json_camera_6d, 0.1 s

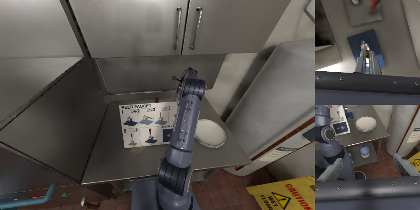R 326 358 23, 8 -14 99, 100 7 -7, 110. L 148 -69 860, -34 62 70, 29 -64 71, 7. Base. Head 84 42. Camera 707, 0 -74 -67
{"right": {"position": [0.326, 0.358, 0.023], "rotation": [0.055, -0.989, -0.141, 0.995, 0.066, -0.073], "gripper": 0.110}, "left": {"position": [0.148, -0.069, 0.860], "rotation": [-0.893, -0.449, -0.034, 0.295, -0.640, 0.709], "gripper": 0.007}, "base": [0.000, 0.000, 0.000], "head": [1.467, 0.732]}

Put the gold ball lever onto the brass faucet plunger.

{"right": {"position": [0.326, 0.358, 0.023], "rotation": [0.055, -0.988, -0.142, 0.995, 0.066, -0.073], "gripper": 0.110}, "left": {"position": [0.147, -0.066, 0.863], "rotation": [-0.892, -0.450, -0.035, 0.294, -0.640, 0.710], "gripper": 0.000}, "base": [0.000, 0.000, 0.001], "head": [1.466, 0.732]}
